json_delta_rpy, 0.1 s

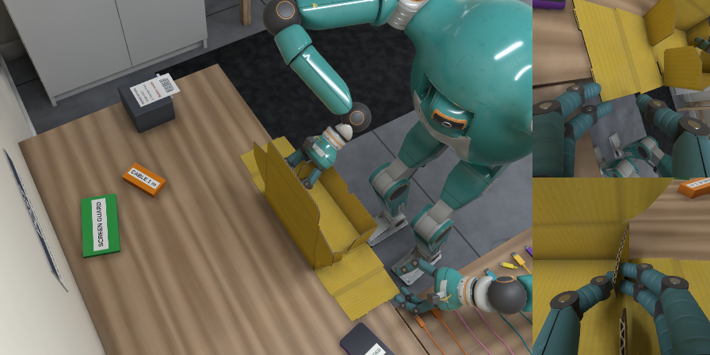R 549 -103 38, 84 -3 -54, -4 -100 -1, 0, tips 0 -10 145, 12 5 144, -12 3 146. L 494 257 27, 33 -69 -64, -40 -72 56, 33, tips 0 26 145, 12 -31 148, -12 -18 146. Base. Camera 1042 441 1199, -33 -43 -84, -81 59 2

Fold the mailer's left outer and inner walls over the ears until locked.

{"left": {"grip": 0.34, "index": {"index_x": 0.0, "index_y": 2.1, "index_z": -0.7}, "middle": {"middle_x": 0.0, "middle_y": -1.4, "middle_z": -1.0}}}
